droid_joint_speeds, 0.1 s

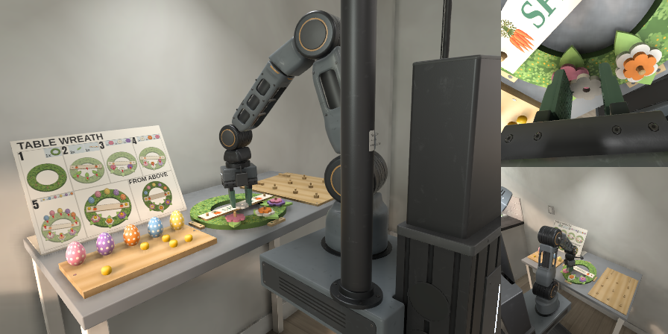R joints -18 8 130 -1 43 43, 378 99 54, 0 -1 -100, -41 -91 1, 35. Torso joints 454. Base. Camera -385 625 347, 78 -58 -21, -61 -79 -6

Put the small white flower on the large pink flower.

[-0.21, 0.07, -0.08, 0.00, 0.01, 0.21, 0.74, 0.000, 0.000, 0.000, 0.00]
